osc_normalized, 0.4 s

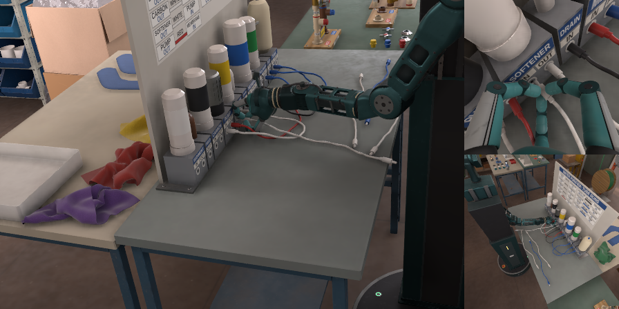R -90 -607 34, -27 -70 -66, -34 71 -61, 10, tips 0 -10 136, 14 8 138, -12 7 138. Base. Camera 1395 22 850, -79 -36 -50, -35 93 -12

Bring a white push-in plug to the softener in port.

[0.008, 0.028, 0.008, -0.060, -0.005, 0.043, 1.00, 0.000, 0.000, 0.000, 0.000, 0.000, 0.000, 0.000, 0.000, 0.000, 0.000, 0.000, 0.000]
